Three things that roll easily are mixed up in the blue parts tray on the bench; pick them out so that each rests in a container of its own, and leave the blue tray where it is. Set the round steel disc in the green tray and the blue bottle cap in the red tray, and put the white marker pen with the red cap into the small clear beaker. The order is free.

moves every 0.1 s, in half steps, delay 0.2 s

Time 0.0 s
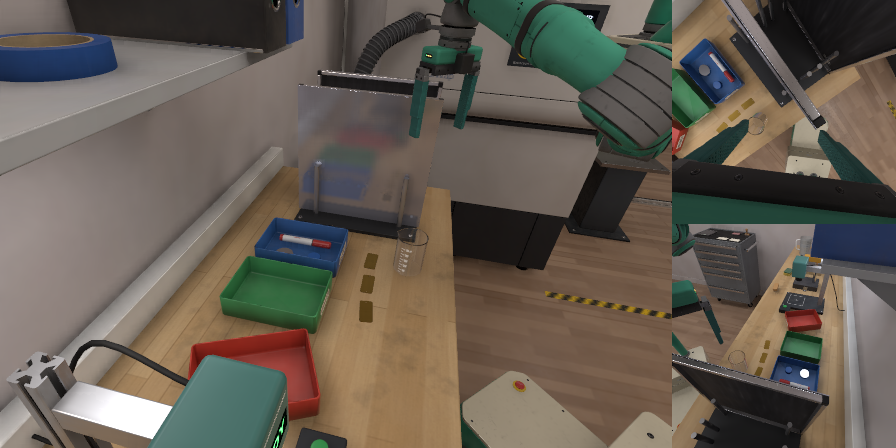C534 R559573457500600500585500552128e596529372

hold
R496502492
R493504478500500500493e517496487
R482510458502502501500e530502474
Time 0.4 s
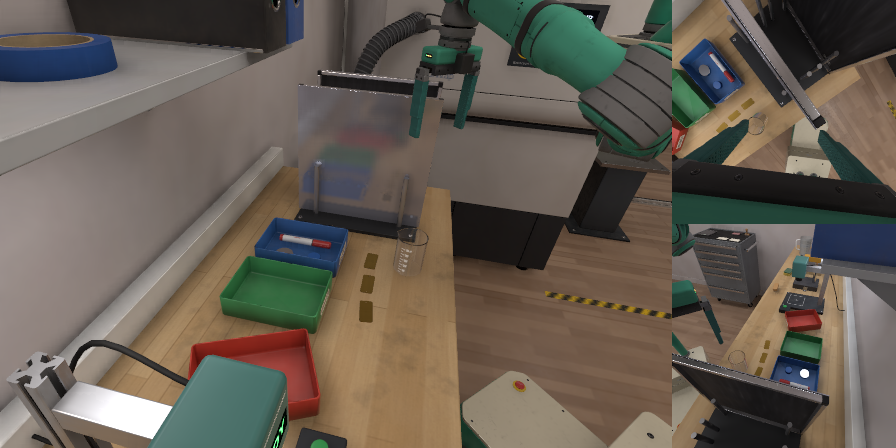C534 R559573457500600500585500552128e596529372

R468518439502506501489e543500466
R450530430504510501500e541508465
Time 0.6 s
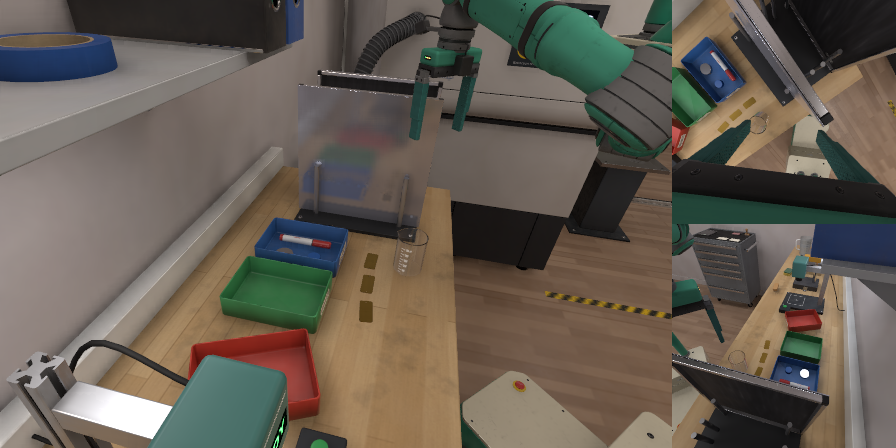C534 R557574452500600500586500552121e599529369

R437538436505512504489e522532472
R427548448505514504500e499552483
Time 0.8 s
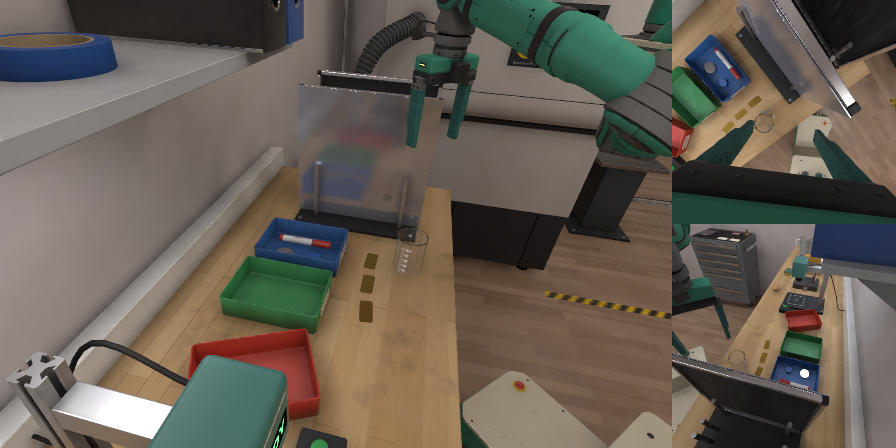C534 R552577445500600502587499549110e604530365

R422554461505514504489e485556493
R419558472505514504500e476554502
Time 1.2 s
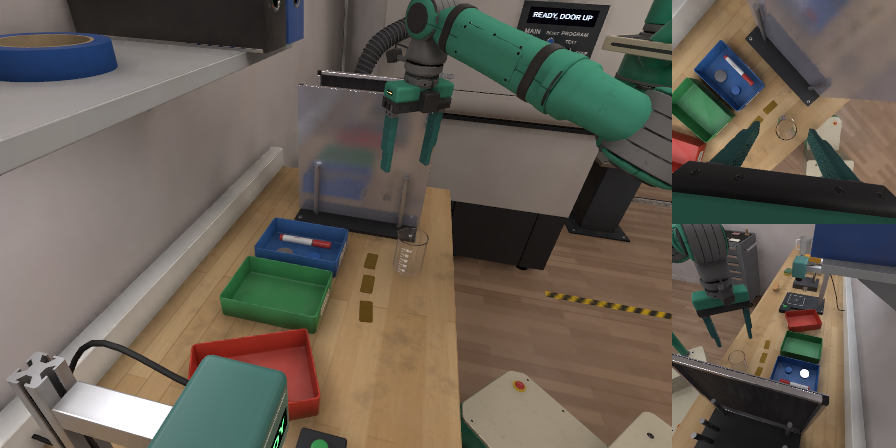C534 R535589435499600507592499539088e602542363

R414562492505514504489e464546519
R415562495505514504500e463544523
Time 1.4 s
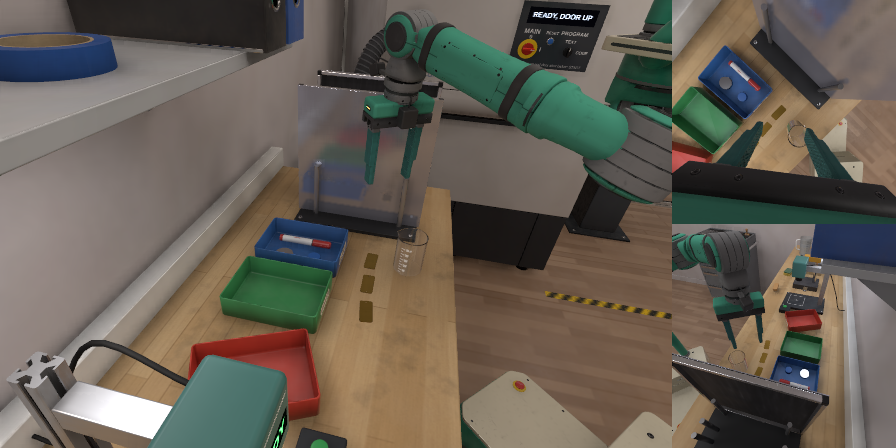C534 R526595433499600509594498534077e598548365

R415562495505514504489e464544526
R417566495504514506500e465544528
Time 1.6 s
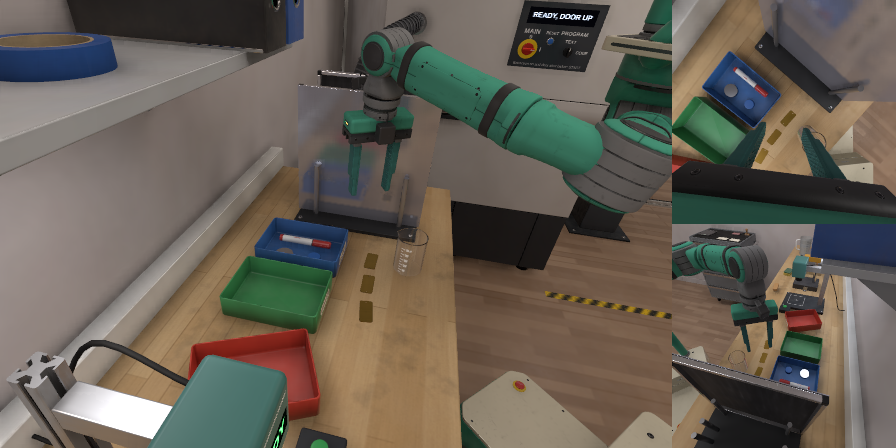C534 R517602432499599512596498528066e593552368

R423572495504514506495e468546527
R432576496505512504500e472548526
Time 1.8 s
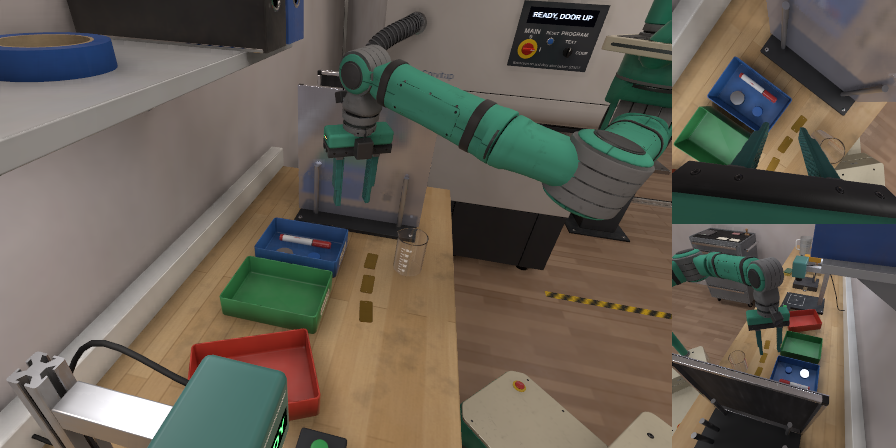C534 R508609431498599514597498523055e589557371

R442584497505510504500e474548527
R456584500e482546521
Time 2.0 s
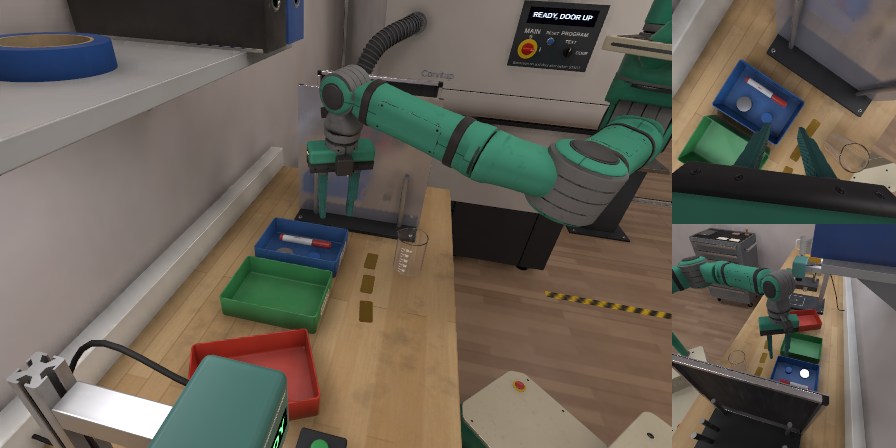C534 R500618431498599516598499518050e586563374

R472578501e489542515
R485560501e496532507
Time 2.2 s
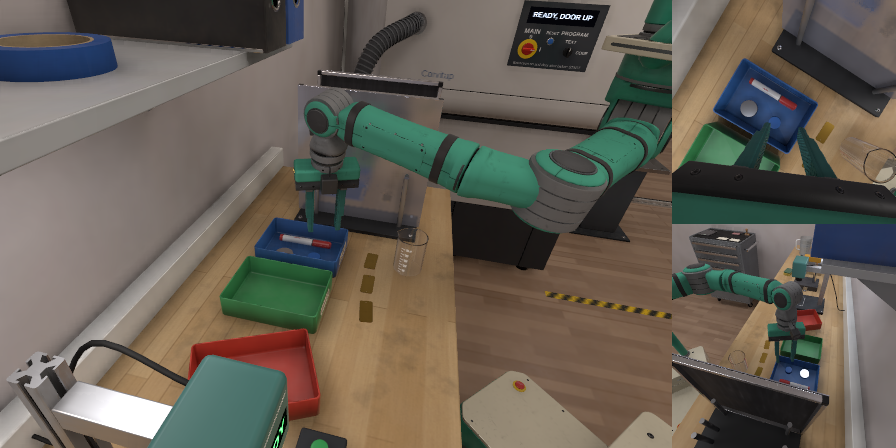C534 R495627430498598518599499516050e584568377

R493538502
R497518501
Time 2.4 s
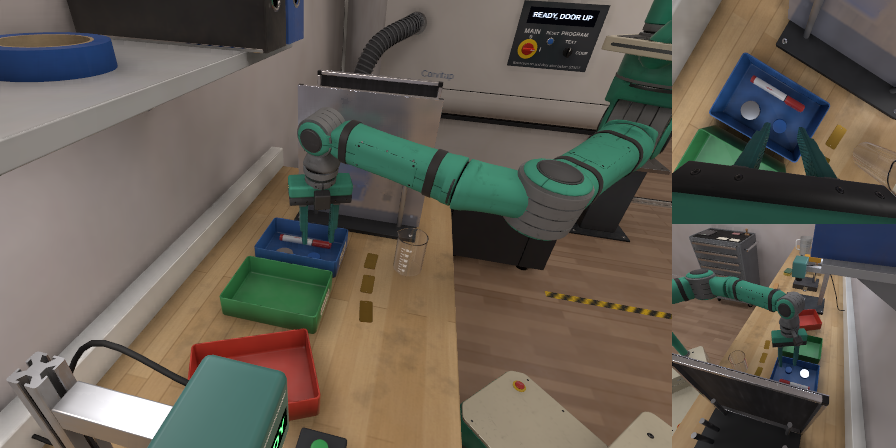C534 R493635430498598518599499516050e583571378

R499508502
hold
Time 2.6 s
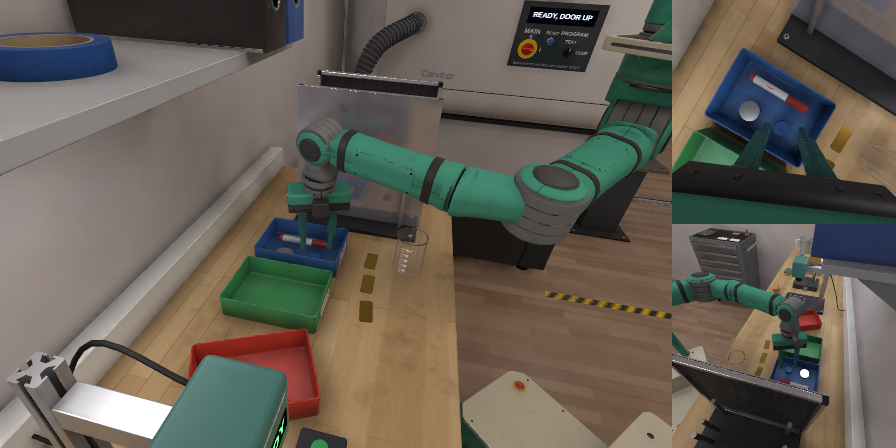C534 R493637430498598517599500516050e583573378

hold
hold
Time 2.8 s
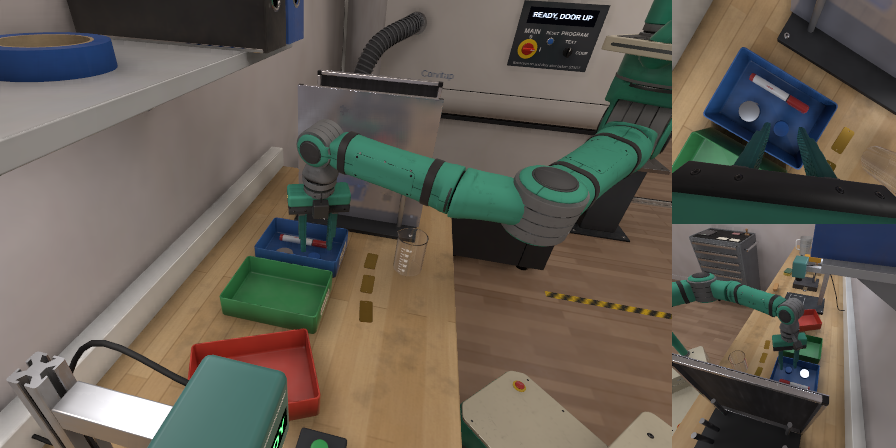C534 R493637430497598517599500516050e583573378

hold
R496512499
R492526497
R492534497
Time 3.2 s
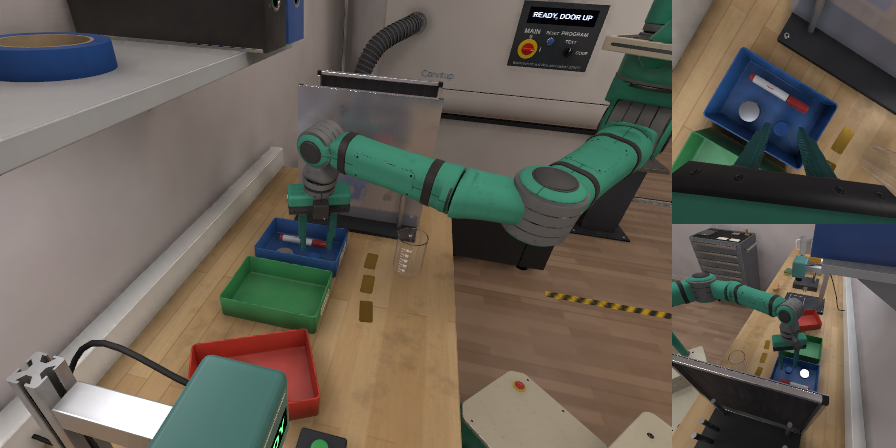C534 R493637430497598517599500516050e583574378

R496532499
R498526499
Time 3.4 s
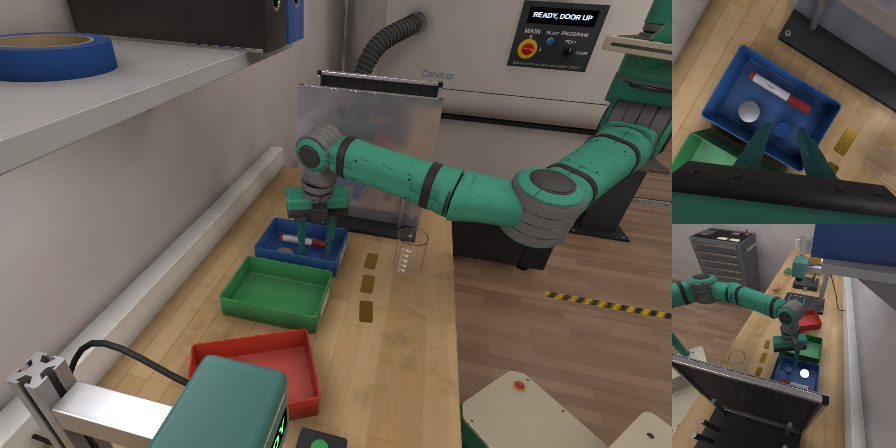C534 R492641430497598517599500516050e582576379

R500516500
hold
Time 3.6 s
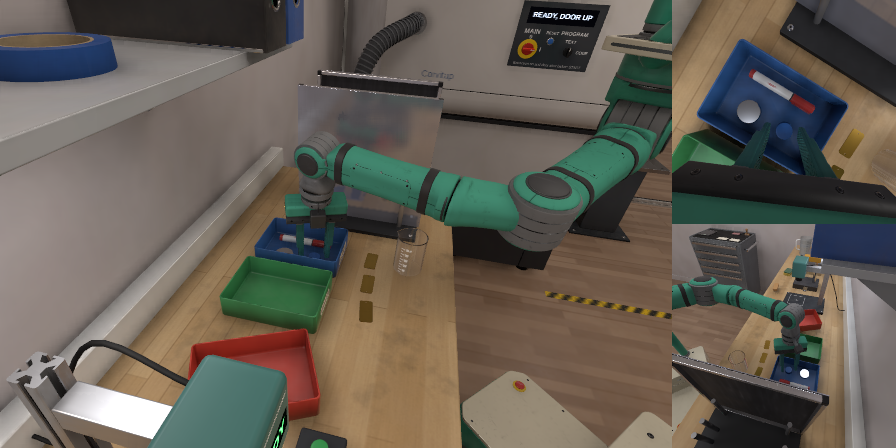C534 R492645430497598517599500516050e582578379

hold
R500500500
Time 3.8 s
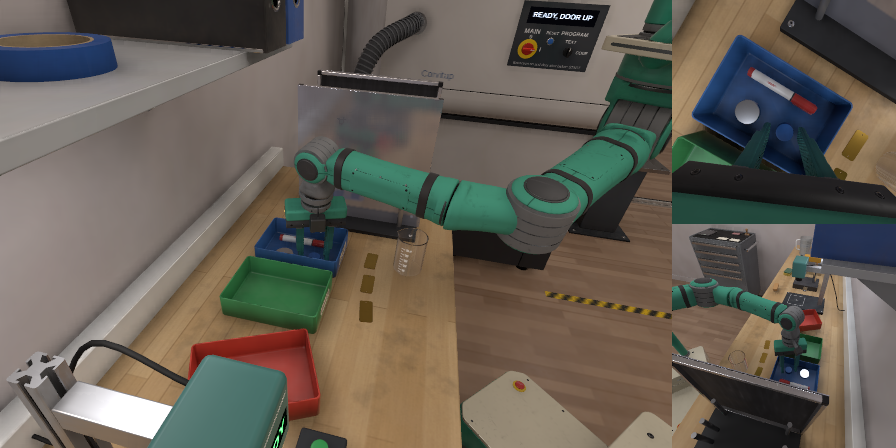C534 R492646430497598517599500516050e583578379

R500500500500500500460
R500500500500500500460
R500500500500500500464
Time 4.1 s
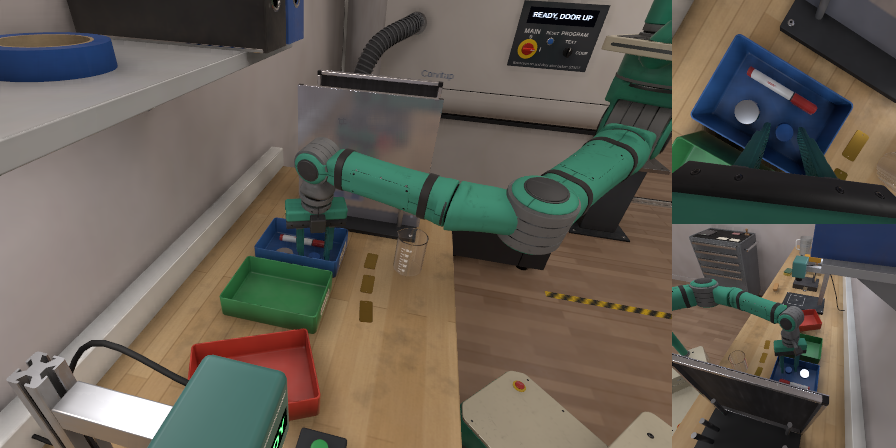C534 R492646430497598517599500516049e583578379

hold
hold
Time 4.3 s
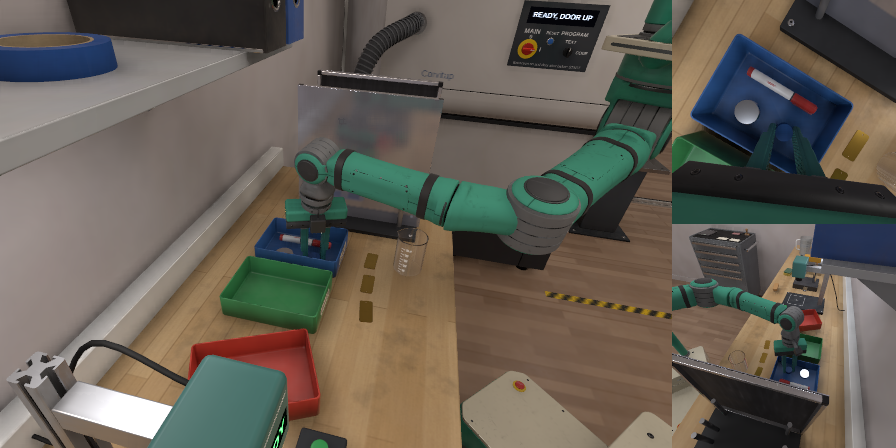C534 R492646430497598517599500516031e583578379

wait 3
R500484500
R500466500e499476497
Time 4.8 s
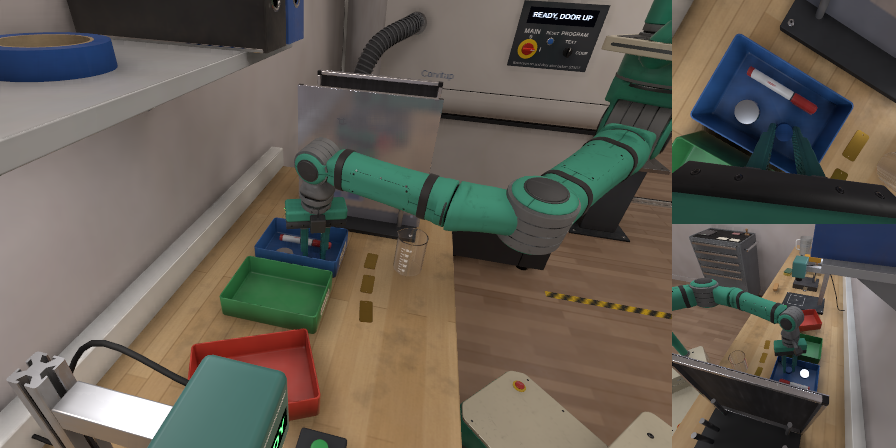C534 R492646430497598517599500516031e583578379

R501446498e497464497
R498432493500498500500e499460496
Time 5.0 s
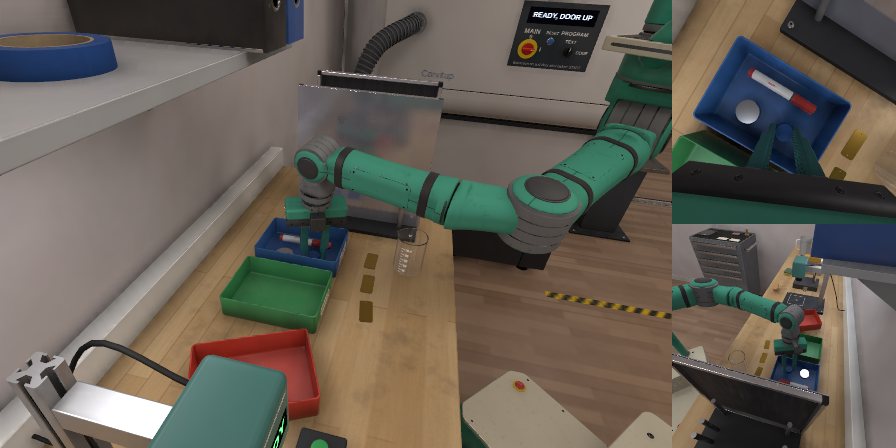C534 R492642430497598517599500516031e583576379

R494434468500488500500
R492450442502480501500
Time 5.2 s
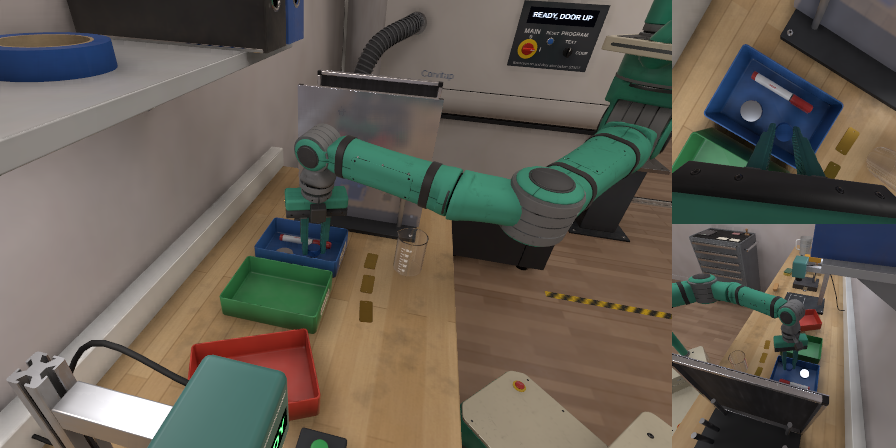C534 R491635429497598517599500517031e582571378

R488470422502472501500
R487486413502466501500
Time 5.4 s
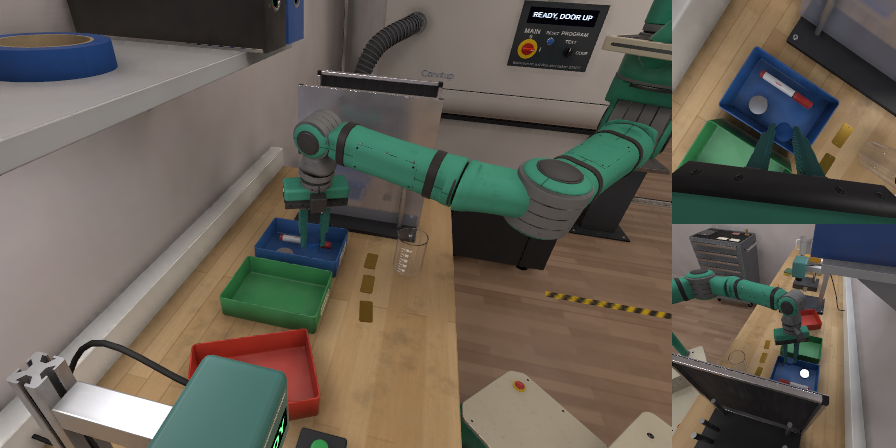C534 R491629423495598517597500524031e584569376

R486496411501464503500e526496473
R486500411501464503500e525494475
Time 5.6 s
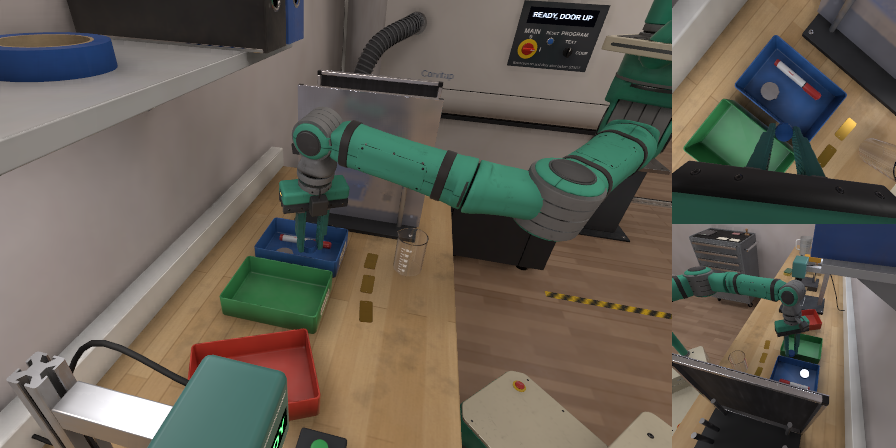C534 R489627413493598518593500536031e586568374

R486500411503464503500e522496478
R486500409501464503500
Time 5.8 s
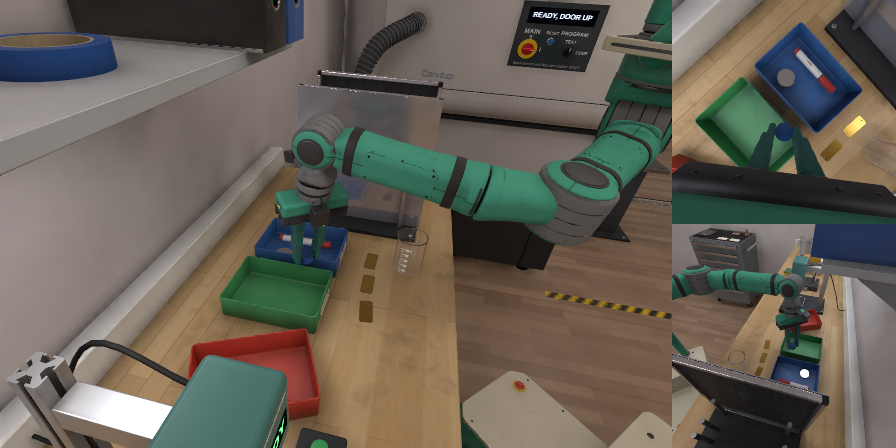C534 R487627403490598517587501549031e589568371

R486498409501464503500
R486500411501464503500
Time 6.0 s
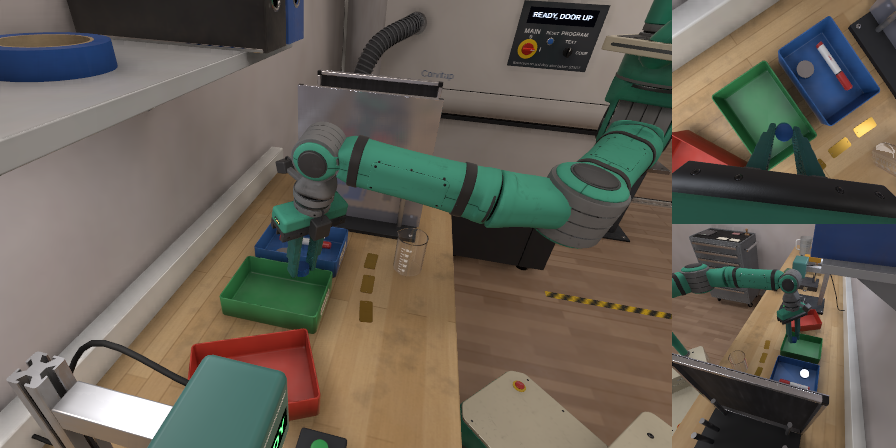C534 R486627393486598517579501561031e591568369

R486500409501464503500
R486500409501464503500e506492494
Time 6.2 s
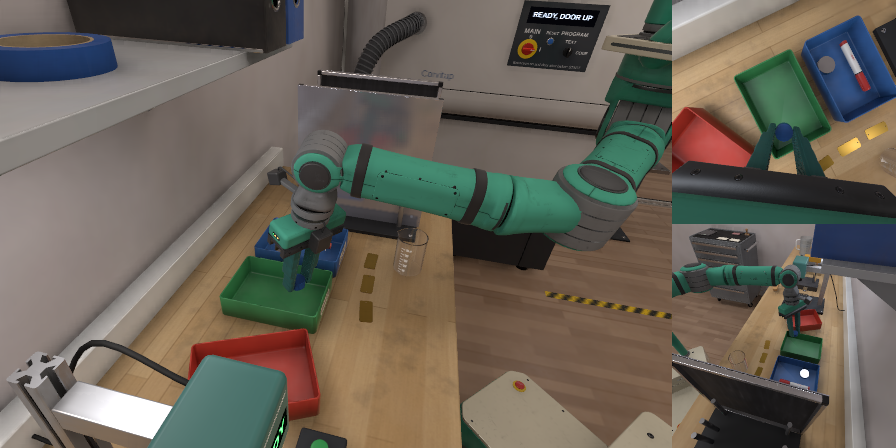C534 R484627383484597516570500571031e592568368

R486500409501464503500
R486504411501464503500
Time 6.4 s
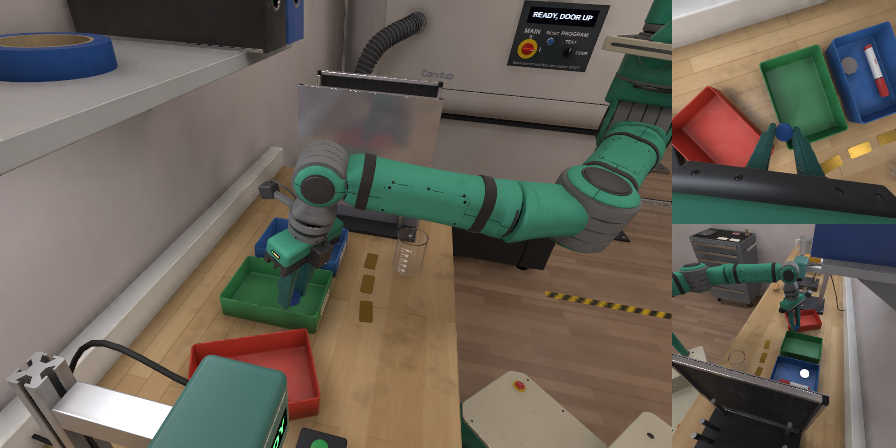C534 R483628373481597514560500580031e593567368

R486518417499470502500
R489532427499476502500
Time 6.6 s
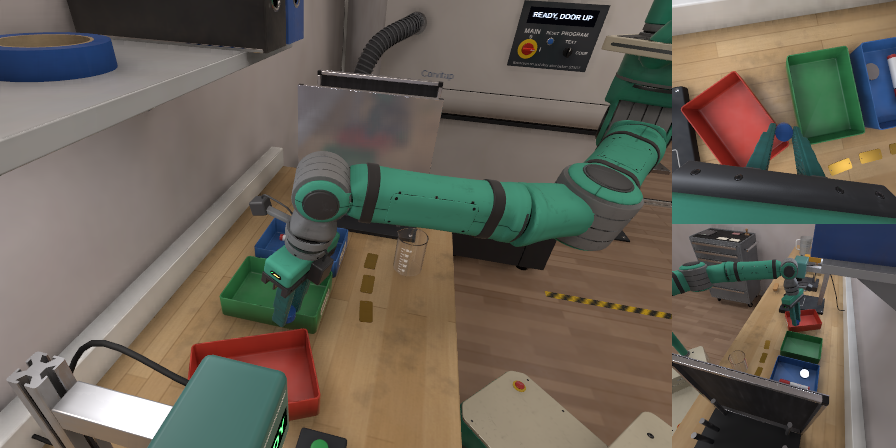C534 R481628363478597512548499588031e592567368

R493548451499486502500
R497558478
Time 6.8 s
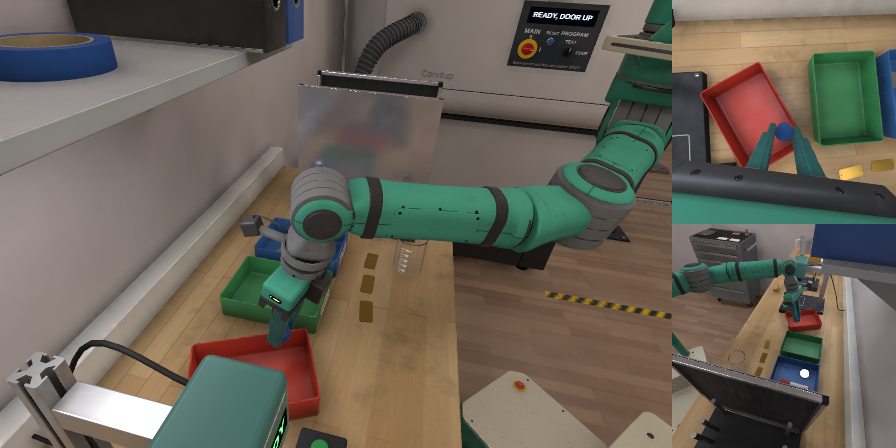C534 R480631354477597511540499592031e590568370

R496554494
R499544497e502518501
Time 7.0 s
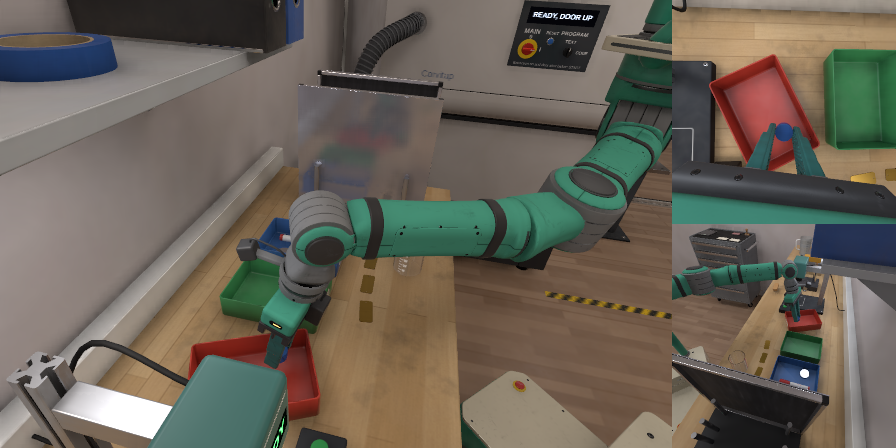C534 R480638352476597510538499593031e590572371

R500530500
R500516500500498500515
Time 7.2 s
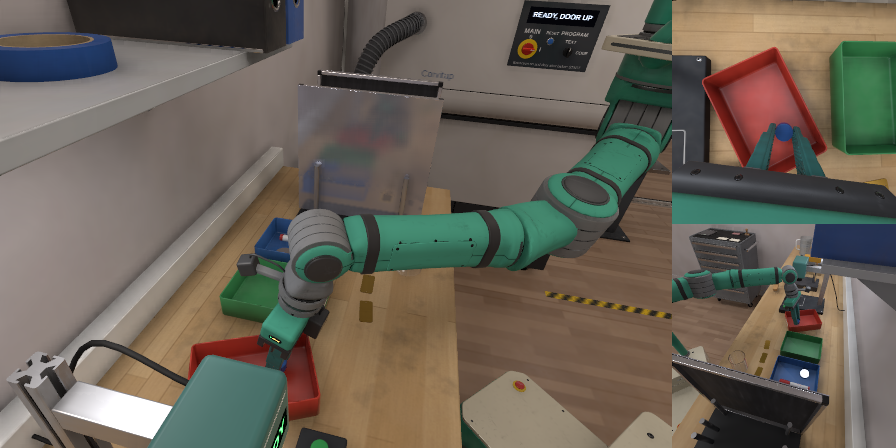C534 R479643351476597510538500593031e589574371

R499508502
hold
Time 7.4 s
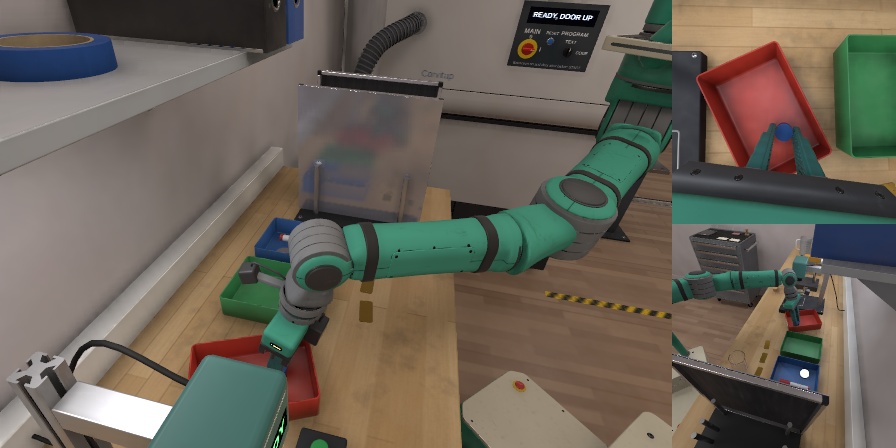C534 R479645351476597510537500593044e589575371

hold
hold
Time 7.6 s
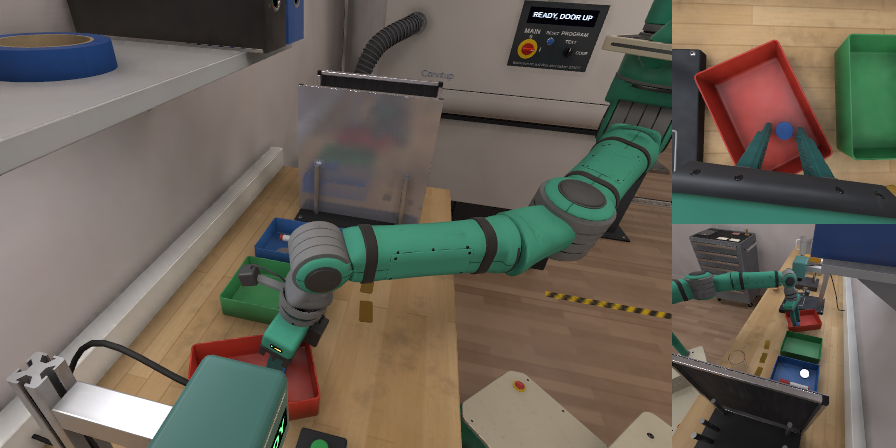C534 R479645351476597510537500593046e589575371

hold
R502484501
R501466503
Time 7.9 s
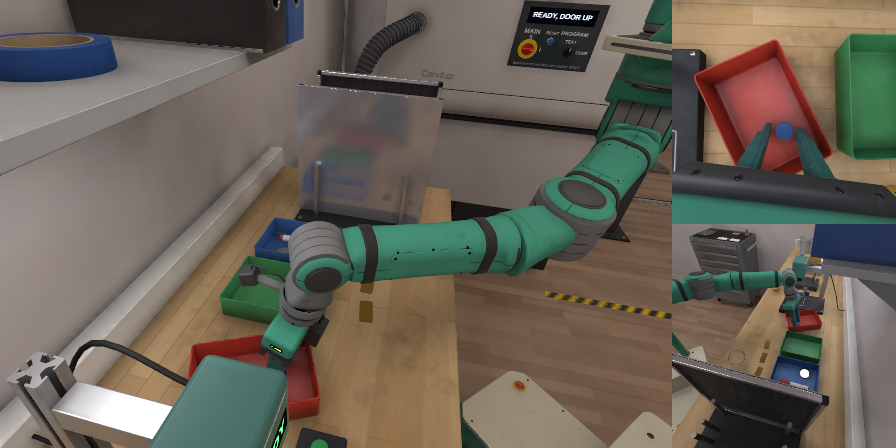C534 R479645351476597510537500593046e590575371

R499444502
R499430510500502500500
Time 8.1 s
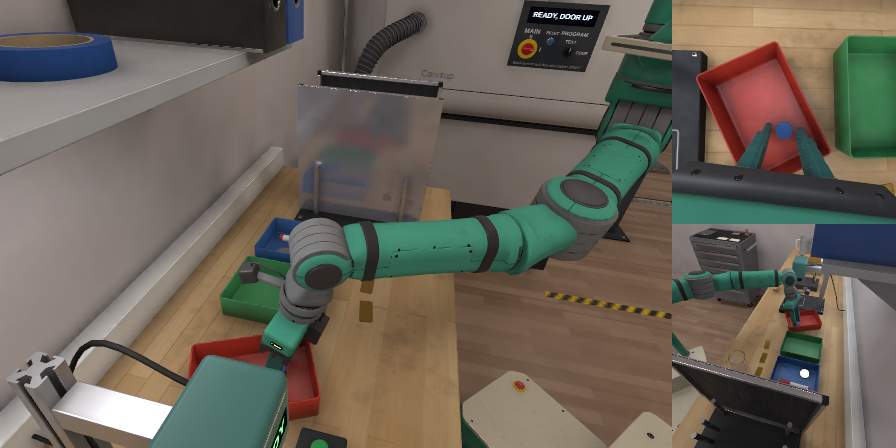C534 R480642351476597510537500593046e590573371

R498436537498510499500e502464494
R497452564497518497503
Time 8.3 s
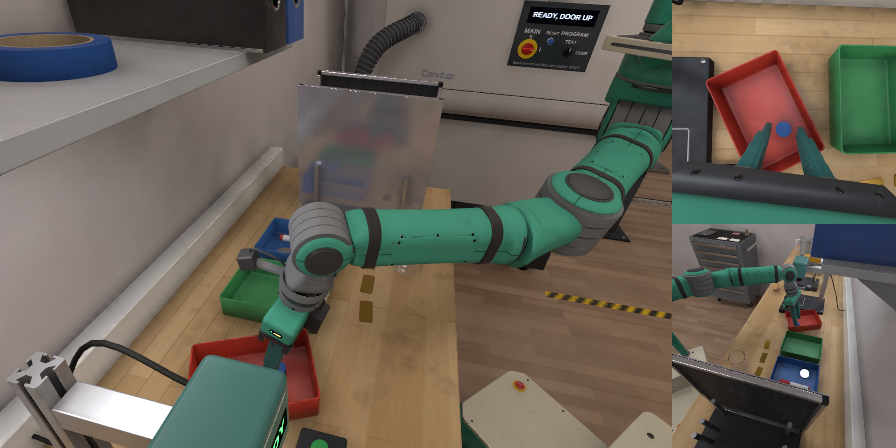C534 R479634352476597510537500593046e590570370

R496472581495526496500
R496488587494532494500
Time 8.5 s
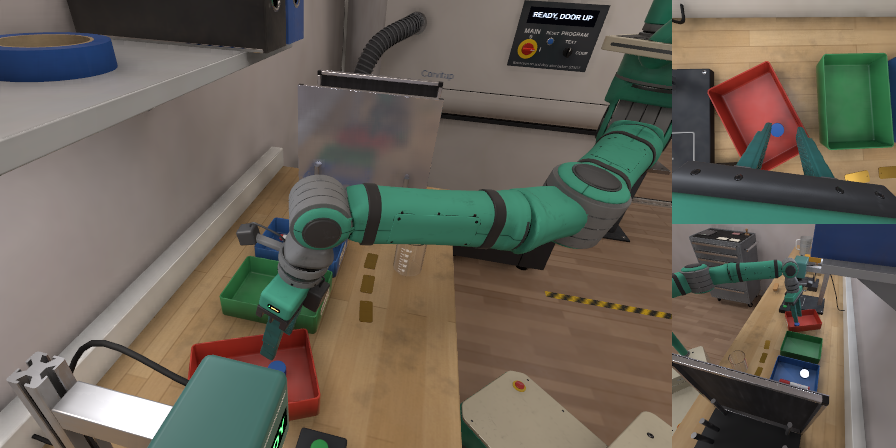C534 R479629359478597510543501590049e590566370

R496496587492536493500
R496500585494536494504e477490524
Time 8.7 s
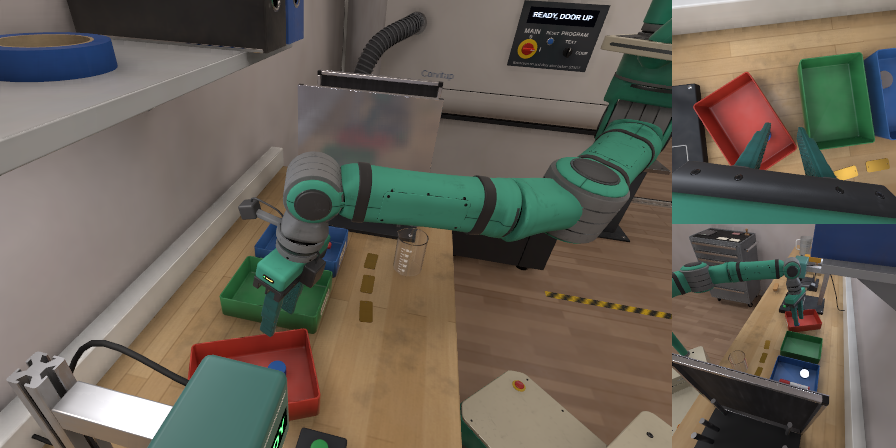C534 R478627370481598510554503584049e588566372

R497500583494534494500
R498500582494534494500
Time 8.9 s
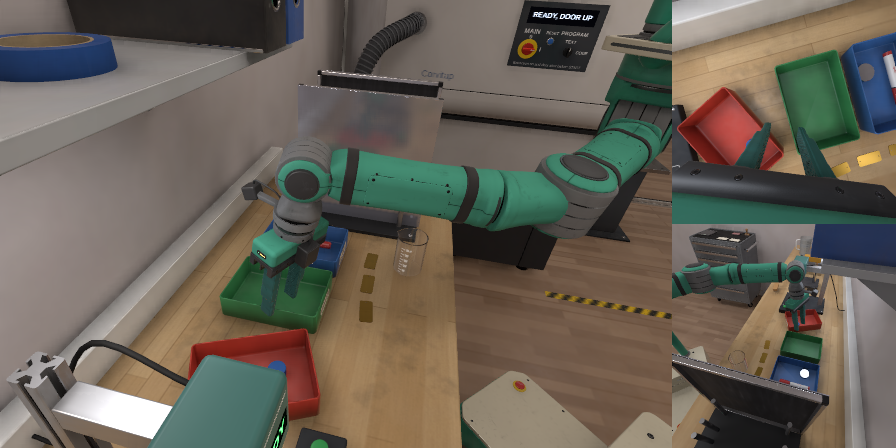C534 R478627380484598509566504575053e586565375

R497500583494534494500
R495502589494536494505
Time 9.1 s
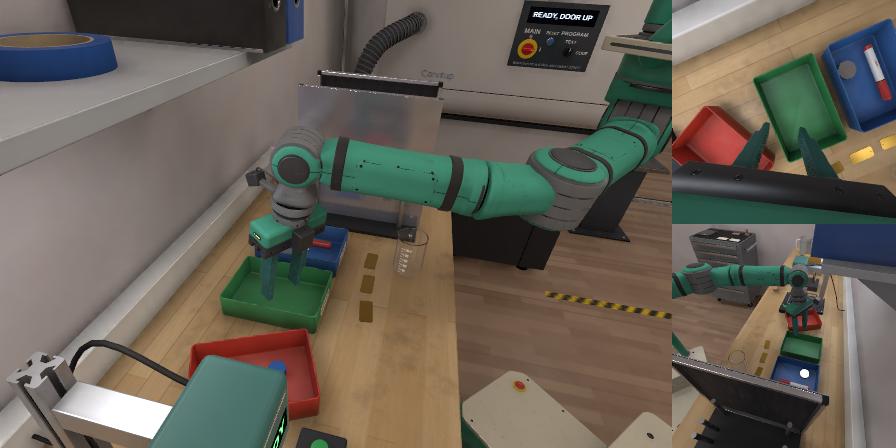C534 R478627388488599508575504566053e583564377

R493500595494536494500e467490542
R494500593492534493500e466486545
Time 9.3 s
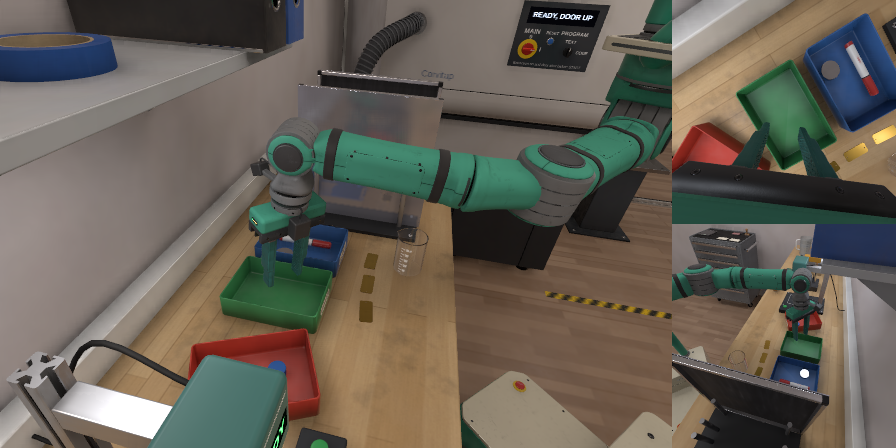C534 R477627397491599507583504555058e580564381

R495498589491534495500e464490549
R493502589494534494504e466494550
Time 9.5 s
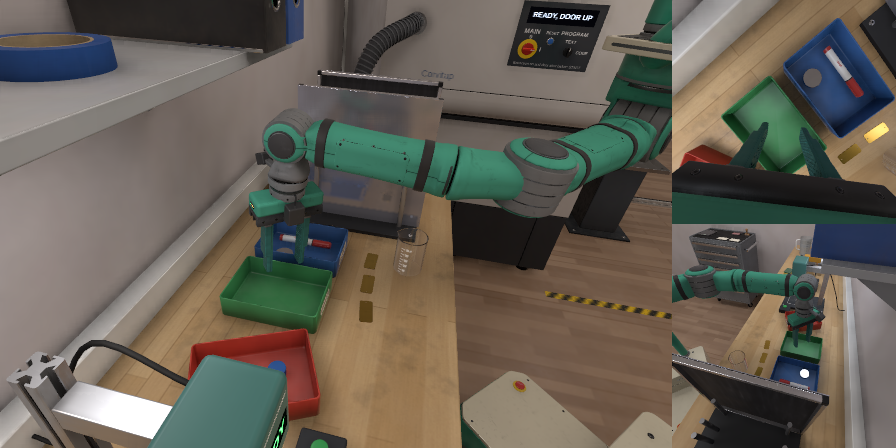C534 R477627407494600505590503543058e576563386

R495508589494534494500
R495514589493530496500
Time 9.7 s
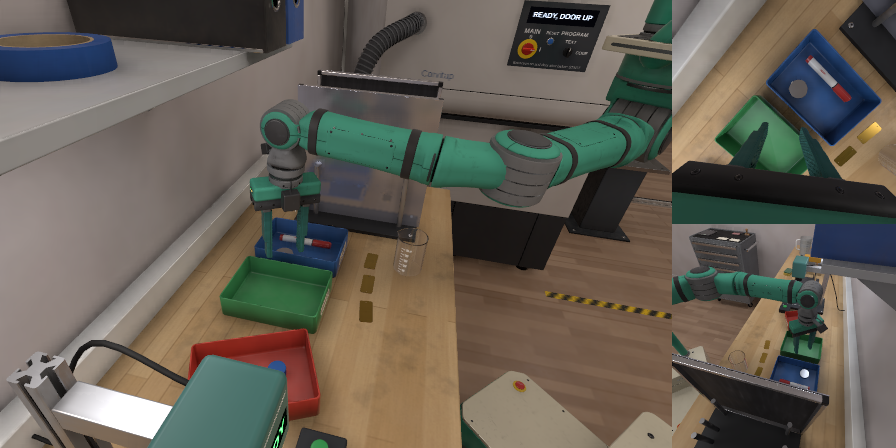C534 R476627417497600503595502531062e572562392

R495530572497520497500
R496546549
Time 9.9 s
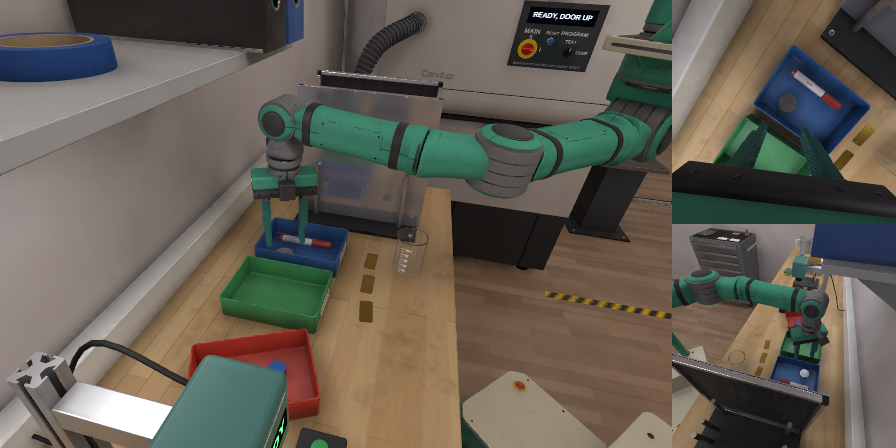C534 R476629427499600500598501519062e569562398

R498542525500502500500
R501526509
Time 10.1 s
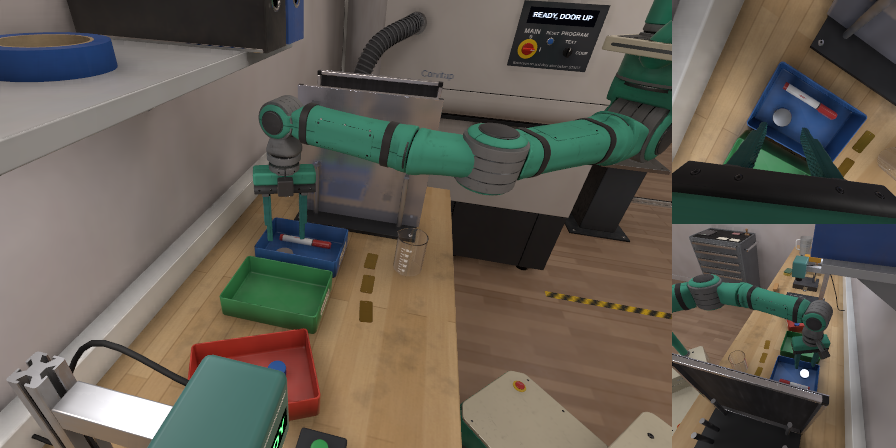C534 R475634433500600500599500516062e567565402

R502514501
R500504500
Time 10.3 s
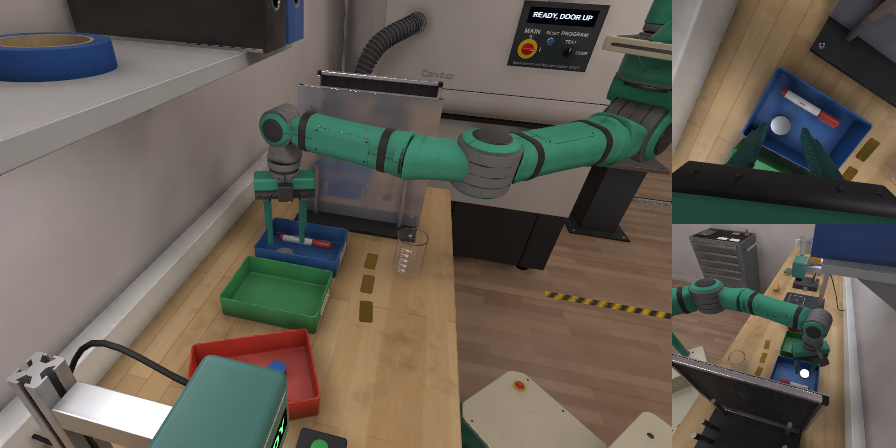C534 R475637434500600500599500515062e567567402

hold
R500500500
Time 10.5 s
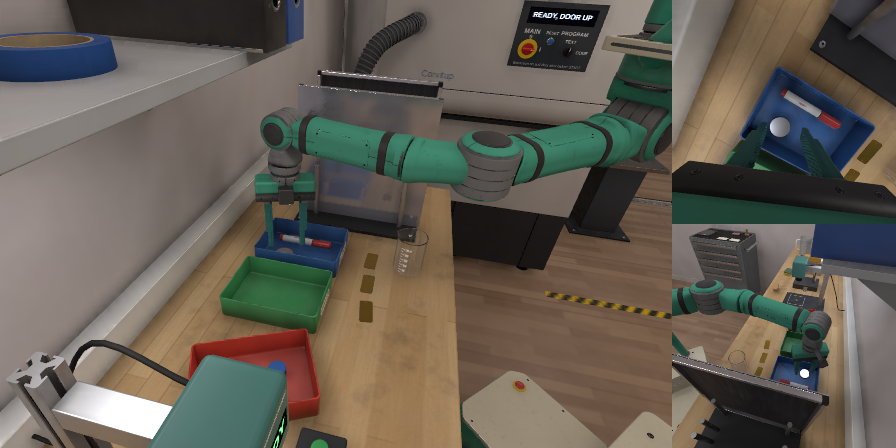C534 R475638435500600500599500515062e567568402

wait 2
R497512497e498498506
R491526495
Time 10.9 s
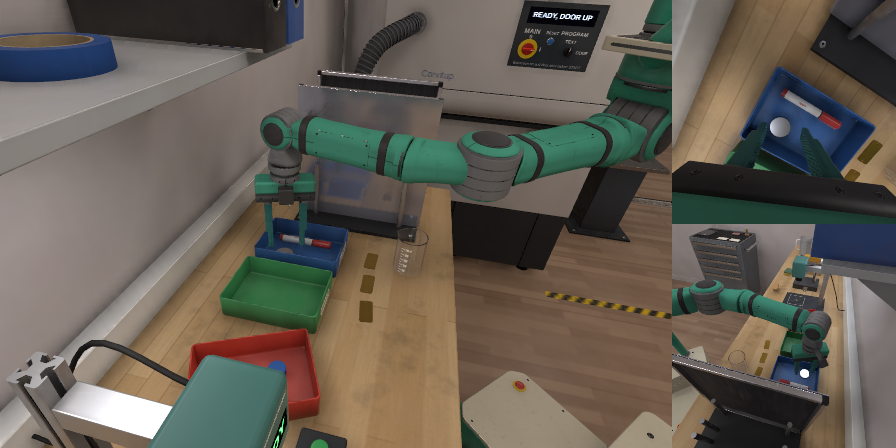C534 R475638434500600500599500515062e567568402

R491532497500498500500
R494534498
